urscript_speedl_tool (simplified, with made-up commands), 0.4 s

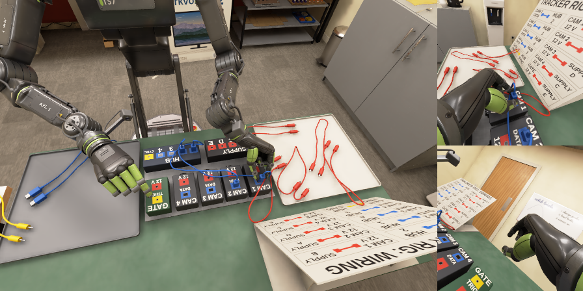R -147 461 182, 56 67 -50, 46 -74 -48, 13, tips 15 27 124, 15 67 125, 6 44 74, -10 40 66, -21 39 60. L 157 548 272, 14 76 -64, -98 0 -21, 4, tips 15 -31 125, 16 -55 125, 6 -44 70, -9 -40 62, -20 -39 56. Base. Camera 625, 4 82 56, 100 -5 0

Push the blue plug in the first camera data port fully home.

right: speedl(in_tool([0.000, 0.000, 0.000, 0.00, 0.00, 0.00]), a=5)
right: rq_move(218)
right: set_thumb([0.000, 0.000, 0.000])
right: set_index([0.000, 0.000, 0.000])
right: set_middle([0.000, 0.000, 0.000])
right: set_ring([0.000, 0.000, 0.000])
right: set_little([0.000, 0.000, 0.000])
left: speedl(in_tool([0.001, 0.012, 0.002, 0.00, 0.00, 0.00]), a=5)
left: rq_move(255)
left: set_thumb([0.000, -0.003, -0.001])
left: set_index([0.000, 0.003, -0.001])
left: set_middle([0.000, 0.000, -0.006])
left: set_ring([-0.001, 0.001, -0.010])
left: set_little([-0.001, 0.000, -0.007])
set_base([0.000, 0.000, 0.000])
